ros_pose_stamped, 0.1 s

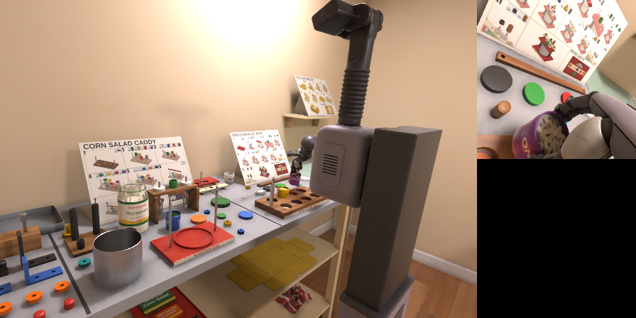R 424 -324 958, 1 0 -100, 78 -63 1, 47, tips 13 9 104, 20 69 105, 5 69 105, -9 36 47. Base. Camera -300 753 1317, 71 -67 -23, -68 -73 6
pose: {position: {x: 0.4242, y: -0.3242, z: 0.9579}, orientation: {x: 0.902, y: 0.431, z: 0.004, w: 0.001}}
gripper: {position: 0.0474}
thumb: {thumb_x: 0.0128, thumb_y: 0.0087, thumb_z: 0.1044}
index: {index_x: 0.0200, index_y: 0.0686, index_z: 0.1051}
middle: {middle_x: 0.0052, middle_y: 0.0688, middle_z: 0.1051}
ring: {ring_x: -0.0086, ring_y: 0.0359, ring_z: 0.0471}
base: {forward: 0.0000, left: 0.0000, turn_left: 0.000}

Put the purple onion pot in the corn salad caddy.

pose: {position: {x: 0.3991, y: -0.3506, z: 0.9608}, orientation: {x: 0.922, y: 0.386, z: 0.000, w: 0.002}}
gripper: {position: 0.0330}
thumb: {thumb_x: 0.0136, thumb_y: 0.0234, thumb_z: 0.1030}
index: {index_x: 0.0192, index_y: 0.0617, index_z: 0.1049}
middle: {middle_x: 0.0053, middle_y: 0.0621, middle_z: 0.1039}
ring: {ring_x: -0.0085, ring_y: 0.0355, ring_z: 0.0478}
